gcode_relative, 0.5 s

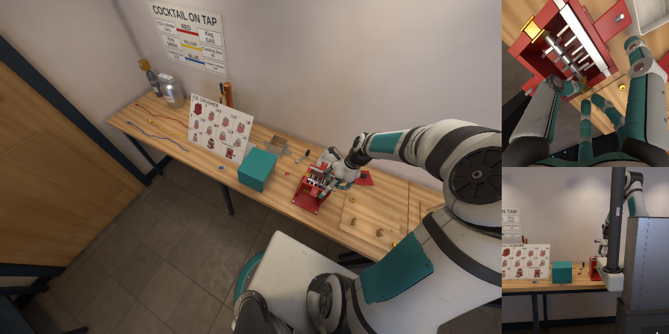R 496 78 184, 0 2 -100, 0 -100 -2, 21, tips 0 -19 144, 89 -29 145, 10 15 144, -10 15 144, -97 -32 142. Base. Camera 4 223 840, 48 28 -83, 50 -87 0

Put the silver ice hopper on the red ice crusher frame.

G91 G1 X-0.5 Y0.1 Z44.3 A0.0 B0.0 C0.0 S28.5
M100 (thumb) 0.0 -3.7 1.3
M100 (index) 22.6 -7.3 -14.6
M100 (middle) 3.9 4.1 1.5
M100 (ring) -2.9 3.0 2.9
M100 (little) -13.5 -4.3 -11.9
